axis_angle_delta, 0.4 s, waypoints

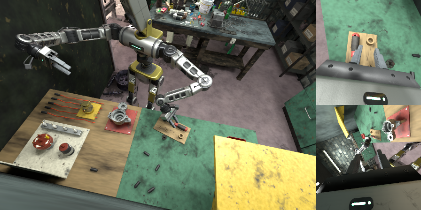R 537 -139 431, -15 87 -48, 1 -48 -88, 50. L 352 458 105, 11 70 -70, 99 -12 3, 34. Base. Camera 835 490 996, -52 -19 -83, -47 88 9

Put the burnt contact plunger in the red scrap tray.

right position: 0.0 0.0 0.0
left position: 7.0 -9.4 1.5; rotation: 0.33 0.01 -0.94 19.1
base: 0.0 0.0 0.0
